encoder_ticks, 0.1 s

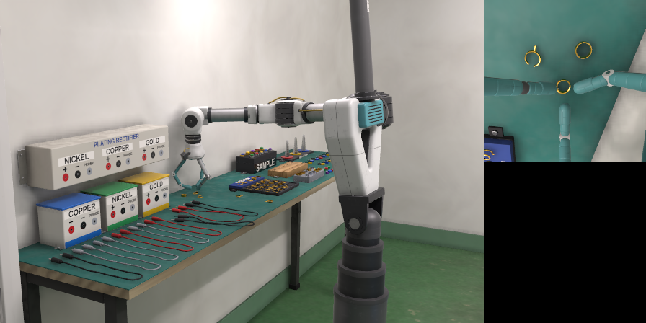R joints 90 19 -85 50 -101 89 -133, 728 -115 -1, 3 -7 -100, 96 -29 5, 25, tips 0 -19 168, 17 9 168, -17 9 168. Torso joints 264. Base. Camera -594 1527 542, 55 -81 -19, -83 -56 0
3075,2270,1077,2615,901,3057,536,25,0,-19,168,17,9,168,-17,9,168,264,0,0,2048

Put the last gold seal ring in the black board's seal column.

3064,2268,1072,2614,893,3040,539,26,0,-20,168,17,9,167,-17,9,168,264,0,0,2048
